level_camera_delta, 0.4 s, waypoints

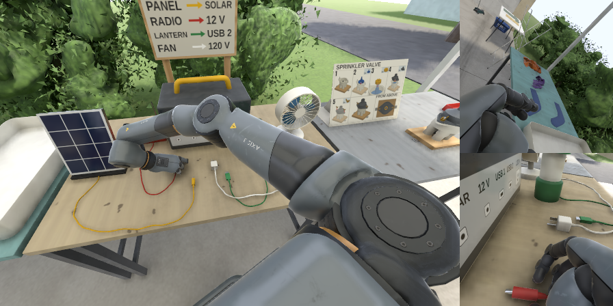R -227 540 444, -6 89 45, 100 7 -1, 13, tips 17 25 107, 26 67 109, 6 44 75, -13 40 67. L -555 122 -169, -16 25 95, 97 -15 21, 96, tips 17 13 122, 29 -106 123, 6 -107 125, -18 -107 121. Base. Head -32 46. Camera 540, 0 72 69, 100 0 0

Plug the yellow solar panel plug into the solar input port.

R499510501500500500499t500500499i500500500m500500501r500500499 L500500500 B500500500
